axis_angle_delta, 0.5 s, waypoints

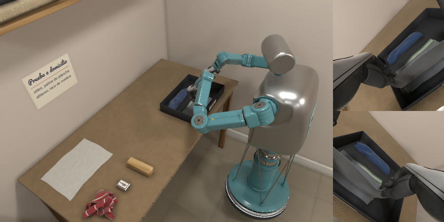R 514 -108 968, -13 0 -99, 99 0 -13, 0, tips 14 38 126, 21 51 126, 3 49 125. L 514 100 969, -13 0 -99, -99 0 13, 0, tips 15 -42 125, 23 -51 126, 4 -50 125. Base. Camera -50 1195 2006, 43 -60 -68, -84 -54 -6

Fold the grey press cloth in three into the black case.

right position: -0.5 0.0 -0.5; rotation: -0.54 0.84 -0.07 0.5; thumb: 0.2 2.0 -0.7; index: -0.1 -1.2 -0.5; middle: 0.1 -0.5 -0.3
left position: -0.5 0.1 -0.6; rotation: 0.40 0.92 0.02 0.6; thumb: 0.1 -1.5 -0.6; index: -0.2 1.0 -0.4; middle: 0.0 0.4 -0.2
base: 0.0 0.0 0.0
